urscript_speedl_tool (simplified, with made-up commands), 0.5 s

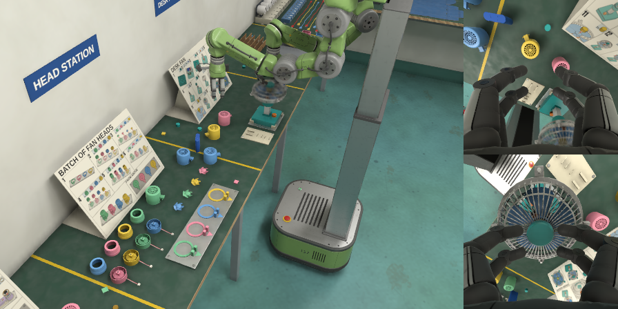R 204 982 1710, 0 100 0, -93 0 -38, 43, tips 19 -30 131, 18 30 131, -18 31 131, -18 -30 131. L -38 977 1602, 0 100 0, -12 0 99, 39, tips 18 28 146, 18 -27 147, -18 -28 146, -18 28 147. Base. Camera 1197, 2 64 77, 100 -3 0

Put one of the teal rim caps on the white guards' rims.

right: speedl(in_tool([0.000, -0.001, -0.026, 0.00, 0.00, 0.00]), a=5)
right: rq_move(165)
right: set_thumb([0.000, 0.000, 0.000])
right: set_index([0.000, 0.000, 0.000])
right: set_middle([0.000, 0.000, 0.000])
right: set_ring([0.000, 0.000, 0.000])
left: speedl(in_tool([0.000, 0.000, 0.000, 0.00, 0.00, 0.00]), a=5)
left: rq_move(175)
left: set_thumb([0.000, 0.000, 0.000])
left: set_index([0.000, 0.000, 0.000])
left: set_middle([0.000, 0.000, 0.000])
left: set_ring([0.000, 0.000, 0.000])
set_base([0.000, 0.000, 0.000])
